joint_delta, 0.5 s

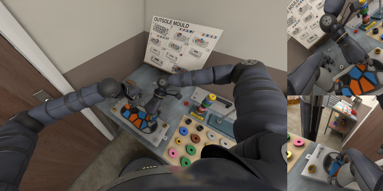R joints 84 46 -112 105 122 -61 -75, 359 -149 76, -18 -9 -98, -50 87 1, 31, tips 15 14 124, 15 76 125, 6 44 65, -10 41 58, -22 41 52. L joints 65 23 -74 117 49 -74 36, 437 -55 174, 1 0 -100, -61 79 -1, 33, tips 14 -13 124, 15 -80 126, 6 -43 74, -10 -40 66, -21 -39 59. Torso joints 726. Base. Head -14 52. Camera 123 -19 630, 60 -15 -79, -25 -97 0

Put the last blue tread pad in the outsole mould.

R486523485554456614627485t500508499i500493499m500500500r500499501l500500500 L500500500500500500500501t500500500i500500500m500500500r500500500l500500500 B500500500 E500500
